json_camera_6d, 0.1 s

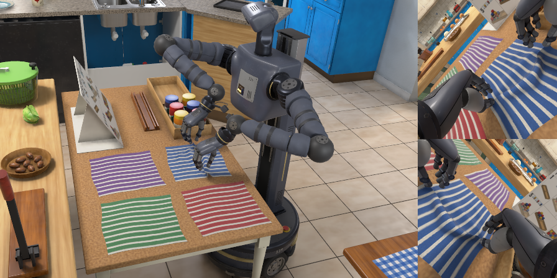R -66 1 1884, -7 86 51, -86 21 -47, 17, tips 15 31 124, 21 63 126, 3 65 126, -13 64 123, -30 63 111. L -16 98 1735, -7 85 52, 100 6 4, 12, tips 15 -33 125, 21 -60 127, 4 -60 126, -13 -63 123, -29 -64 111. Base. Camera 1035, 5 -85 -52
{"right": {"position": [-0.066, 0.001, 1.884], "rotation": [0.504, 0.472, -0.723, -0.860, 0.205, -0.466], "gripper": 0.017, "thumb": [0.015, 0.031, 0.124], "index": [0.021, 0.063, 0.126], "middle": [0.003, 0.065, 0.126], "ring": [-0.013, 0.064, 0.123], "little": [-0.030, 0.063, 0.111]}, "left": {"position": [-0.016, 0.098, 1.735], "rotation": [-0.004, -0.526, 0.851, 0.997, 0.059, 0.041], "gripper": 0.012, "thumb": [0.015, -0.033, 0.125], "index": [0.021, -0.060, 0.127], "middle": [0.004, -0.060, 0.126], "ring": [-0.013, -0.063, 0.123], "little": [-0.029, -0.064, 0.111]}, "base": [0.000, 0.000, 0.000]}

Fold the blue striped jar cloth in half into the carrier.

{"right": {"position": [-0.066, 0.002, 1.885], "rotation": [0.485, 0.468, -0.739, -0.872, 0.193, -0.450], "gripper": 0.057, "thumb": [0.015, 0.009, 0.125], "index": [0.021, 0.083, 0.125], "middle": [0.004, 0.082, 0.125], "ring": [-0.012, 0.081, 0.122], "little": [-0.028, 0.084, 0.110]}, "left": {"position": [-0.017, 0.099, 1.736], "rotation": [-0.027, -0.538, 0.842, 0.997, 0.046, 0.061], "gripper": 0.057, "thumb": [0.015, -0.009, 0.125], "index": [0.021, -0.083, 0.126], "middle": [0.004, -0.081, 0.126], "ring": [-0.012, -0.081, 0.122], "little": [-0.028, -0.085, 0.110]}, "base": [0.000, 0.000, 0.000]}
